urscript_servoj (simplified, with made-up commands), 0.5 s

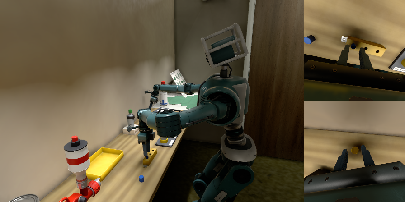R joints 70 45 -58 39 77 -69 -27, 641 -484 56, 37 10 -92, 26 -97 0, 36. L joints 96 60 -107 117 -93 78 -124, 400 255 70, 0 0 -100, 0 -100 0, 27. Torso joints 397. Base. Camera 66 1090 606, 32 -91 -28, -95 -32 -5
right: servoj([1.2146, 0.7815, -1.0097, 0.6830, 1.3486, -1.2035, -0.4648])
right: rq_move(173)
left: servoj([1.6740, 1.0530, -1.8683, 2.0345, -1.6171, 1.3569, -2.1597])
left: rq_move(192)
set_torso([0.397])
set_base([0.000, 0.000, 0.0000])

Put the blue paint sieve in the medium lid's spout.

left: servoj([1.6269, 1.0523, -1.8867, 2.0246, -1.6638, 1.3133, -2.1581])
set_base([0.000, 0.000, -0.0001])
